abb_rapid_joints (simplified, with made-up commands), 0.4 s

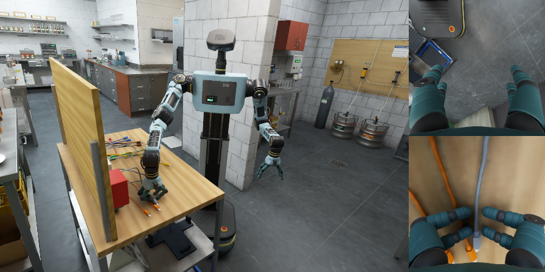R joints 54 16 -47 32 46 -76 -118, 586 -276 843, -1 -1 -100, -59 81 0, 14, tips 19 -15 109, 19 15 109, -19 15 109, -19 -15 109. L joints -29 14 14 121 18 -95 -94, 272 340 834, 0 0 -100, 0 100 0, 112, tips 19 66 131, 19 -66 131, -19 -66 131, -19 66 131. Torso joints 814. Base. Camera 1418 -18 1540, -92 -4 -39, -6 100 5
T_ROB_R: MoveAbsJ [53.8,16.4,-46.6,32.0,46.1,-76.0,-118.1], v10, fine, tool0;
T_ROB_R: g_MoveTo 14.2;
T_ROB_R: Set_thumb [18.6,-15.3,109.2];
T_ROB_R: Set_index [18.6,15.1,108.8];
T_ROB_R: Set_middle [-18.6,15.0,108.7];
T_ROB_R: Set_ring [-18.6,-15.5,108.8];
T_ROB_L: MoveAbsJ [-28.9,13.9,13.6,121.2,18.4,-94.7,-94.1], v10, fine, tool0;
T_ROB_L: g_MoveTo 111.7;
T_ROB_L: Set_thumb [18.6,66.0,131.1];
T_ROB_L: Set_index [18.6,-66.1,131.1];
T_ROB_L: Set_middle [-18.6,-66.1,131.1];
T_ROB_L: Set_ring [-18.6,66.0,131.1];
Set_torso [814.0];
Set_base [0.0,0.0,0.0];

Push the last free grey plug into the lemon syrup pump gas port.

T_ROB_R: MoveAbsJ [53.8,16.2,-46.6,31.5,46.1,-75.9,-118.2], v10, fine, tool0;
T_ROB_R: g_MoveTo 1.6;
T_ROB_R: Set_thumb [18.6,-8.3,109.2];
T_ROB_R: Set_index [18.6,8.4,109.0];
T_ROB_R: Set_middle [-18.6,8.3,108.9];
T_ROB_R: Set_ring [-18.6,-9.2,108.8];
T_ROB_L: Set_thumb [18.6,66.1,131.0];
T_ROB_L: Set_ring [-18.6,66.1,131.0];
Set_base [0.1,0.0,0.0];
